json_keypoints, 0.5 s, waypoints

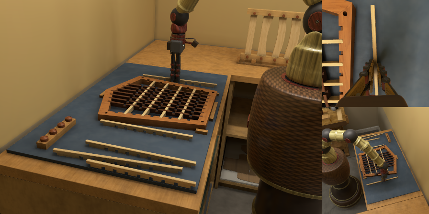R 573 -293 43, 0 0 -100, 7 -100 0, 9. Base. Camera 181 1062 537, 29 -86 -42, -94 -34 4
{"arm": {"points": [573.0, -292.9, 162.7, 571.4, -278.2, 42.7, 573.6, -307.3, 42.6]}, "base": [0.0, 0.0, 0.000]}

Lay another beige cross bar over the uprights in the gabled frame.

{"arm": {"points": [574.4, -285.2, 202.7, 572.7, -275.0, 82.7, 575.2, -295.0, 82.6]}, "base": [0.0, 0.1, 0.000]}
